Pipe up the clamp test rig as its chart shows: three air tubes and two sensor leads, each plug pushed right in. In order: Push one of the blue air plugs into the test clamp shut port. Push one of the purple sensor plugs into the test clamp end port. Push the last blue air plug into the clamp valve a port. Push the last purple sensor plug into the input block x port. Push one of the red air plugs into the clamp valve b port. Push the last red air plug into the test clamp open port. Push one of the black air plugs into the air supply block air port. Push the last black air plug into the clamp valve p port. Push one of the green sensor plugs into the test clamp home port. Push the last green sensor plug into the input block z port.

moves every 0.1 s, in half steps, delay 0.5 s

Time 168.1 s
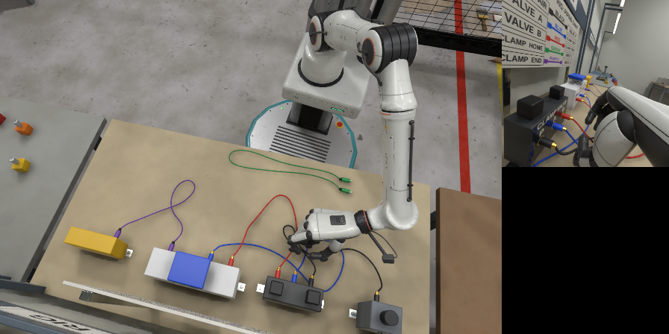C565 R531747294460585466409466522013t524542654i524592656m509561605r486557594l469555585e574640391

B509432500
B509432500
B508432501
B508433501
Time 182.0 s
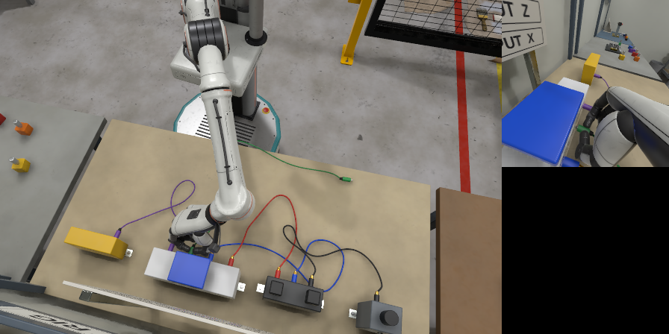C565 R449755298496593463404507528000t525551654i526579656m509564588r485562579l469560572e467651410

R503496499t502512495i502488494
R503496504t500499500i500499500l500500501
R504496505i500501500l500500501
Rt500498500i500501500l501500500
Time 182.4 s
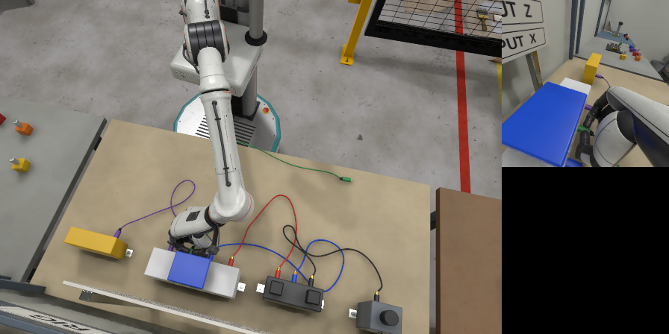C565 R449755297497593462404507527000t525552654i526579656m509564588r485562579l469560572e467652409

Rt500498499i500501499l501500500
Rt500497500i500501499
Rt500492500i499509499m500499506r500498505l501497503
R502496505i499510499m500499508r500499506l501498504
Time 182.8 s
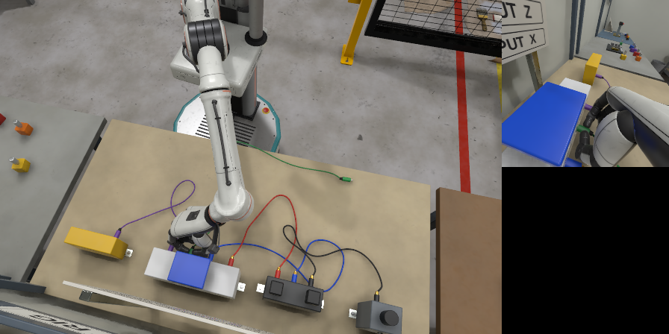C565 R449755297497592462404508527000t525551654i526581657m509564588r485562579l468559572e467651410

R504486518500498500500t500496501m500499508r501497510l501497508
R507476533500494500500t500498501i500502500m500500509r500499506l501500505
R508470545500492500500i500499501m500500508r500501504l501499503
R511472549500492500500m500500507r500500503l501500502
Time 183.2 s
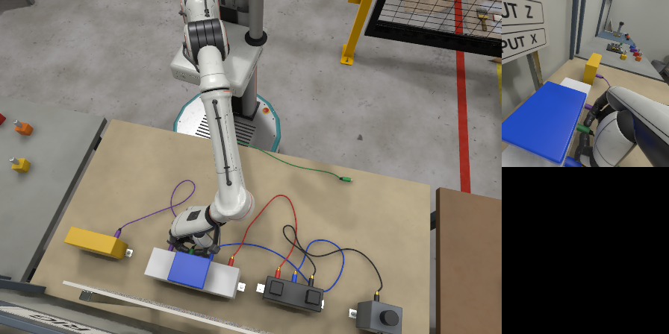C565 R449755297497593462404508526004t525548654i525584657m509564589r485562579l468559572e467651410

R527476548502488501500i500499500l500500502
R547482549502480501500l500500502
R564490549502472501500r500499502l500500503
R576496549502468501500l501500502
